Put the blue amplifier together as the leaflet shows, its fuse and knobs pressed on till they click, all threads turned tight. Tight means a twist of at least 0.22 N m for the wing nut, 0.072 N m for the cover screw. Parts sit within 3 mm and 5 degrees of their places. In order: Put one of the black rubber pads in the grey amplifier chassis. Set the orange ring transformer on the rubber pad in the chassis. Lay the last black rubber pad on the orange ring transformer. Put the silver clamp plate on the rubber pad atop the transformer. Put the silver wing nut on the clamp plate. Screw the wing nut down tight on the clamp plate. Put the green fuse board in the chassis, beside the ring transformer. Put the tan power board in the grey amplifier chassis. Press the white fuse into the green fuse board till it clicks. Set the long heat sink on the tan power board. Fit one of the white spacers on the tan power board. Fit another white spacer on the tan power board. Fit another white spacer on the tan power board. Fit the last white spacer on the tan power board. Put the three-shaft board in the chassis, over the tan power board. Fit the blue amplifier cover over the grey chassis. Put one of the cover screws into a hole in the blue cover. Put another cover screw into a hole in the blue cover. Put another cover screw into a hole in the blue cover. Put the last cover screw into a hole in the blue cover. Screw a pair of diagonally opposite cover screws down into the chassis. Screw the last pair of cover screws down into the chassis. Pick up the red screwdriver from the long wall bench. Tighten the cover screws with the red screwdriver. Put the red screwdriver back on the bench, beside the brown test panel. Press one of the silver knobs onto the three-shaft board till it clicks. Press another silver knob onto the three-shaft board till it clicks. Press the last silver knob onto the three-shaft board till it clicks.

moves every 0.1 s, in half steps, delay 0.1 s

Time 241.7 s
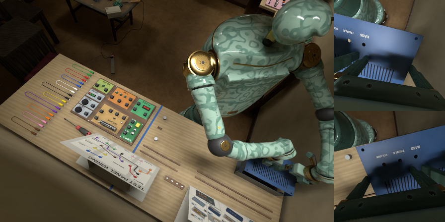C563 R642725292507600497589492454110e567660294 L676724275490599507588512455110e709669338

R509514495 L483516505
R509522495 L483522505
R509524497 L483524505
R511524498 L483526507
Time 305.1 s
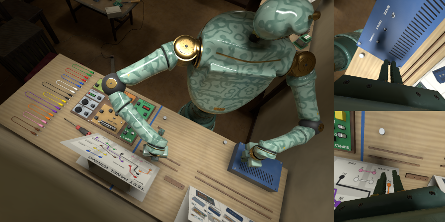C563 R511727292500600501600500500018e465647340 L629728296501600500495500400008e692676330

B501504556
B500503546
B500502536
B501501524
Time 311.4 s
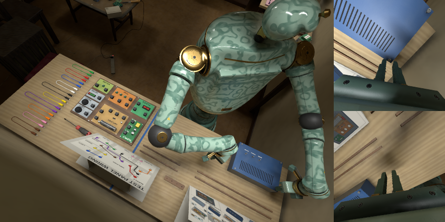C563 R582729299500600501422499563015e513661300 L667731259501600500600499507018e684670329

R561502523500424500500 L500496500500424500500
R561502523500424498500 L500498502500424500500
R559502524498422498500 L500500502500422500500
R559500524498422498500 L500502502500422500500
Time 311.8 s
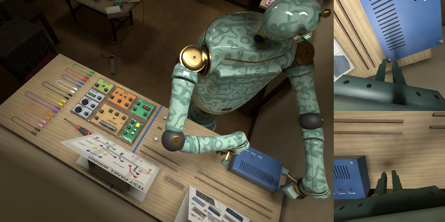C563 R595730303499600501400499510015e526663298 L668731259501600500580499560018e684671329

R561500525500422500500 L500504500500424500500
R561500523500422500500 L500504500500424500500
R561500523500422498500 L500504500500424500500
R561500525500424498500 L500502502498428500500
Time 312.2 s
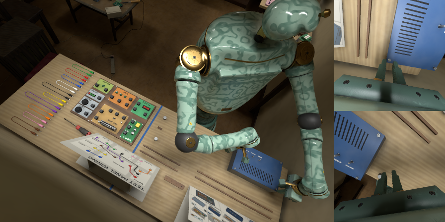C563 R608730308499600501412499453015e540665298 L668732259501600500534499594018e683671329

R559502524500424498500 L500500502498456500500
R559502524498422498500 L500500502500484500500
R561502523498422498500 L500500500
R559504522500424500500
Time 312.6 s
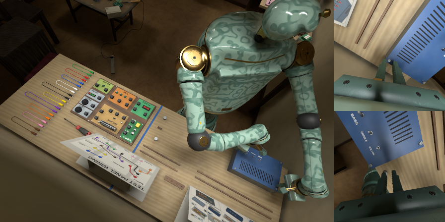C563 R621731313499600500452500412015e553667301 L667732259501600500507500600018e683672329

R551506521500432500500
R542508517500444498500
R523506510500468498500
hold
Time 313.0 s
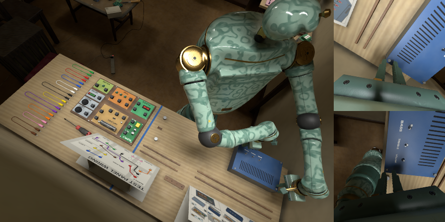C563 R632732317499600501496501400015e562668305 L668732259501600500508500600018e683672329

R500500500
hold
R500502500 L500502502500500500497
R498510502498500498500 L500516500500500500497
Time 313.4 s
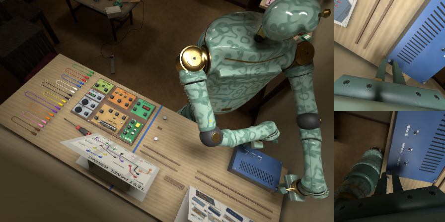C563 R632732317499600501498501400015e562669305 L668732259501600500508500600018e683672329

R495522503 L500530500
R495524505 L498528500
R497520504 L498518500
R500516502 L500508500
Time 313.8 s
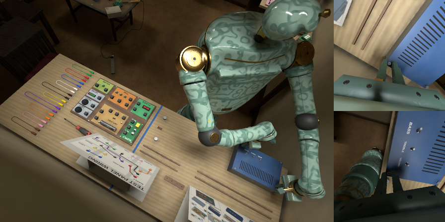C563 R631737317500600500498500400015e561671307 L667738258501600500508500600015e681673329

R500510500
R500504500
hold
hold
R500500500500512500485 L500500502500512500485
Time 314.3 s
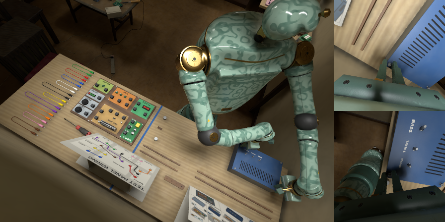C563 R631738318500600500498500400015e561672307 L667738258501600500508500600015e681673329

R500498500500528500500 L500498502500528500500
R500498500500560500500 L502498500500560500500
R500498498500592500500 L500498500500592500500
R500498498500608500500e499504504 L500498500498608500500
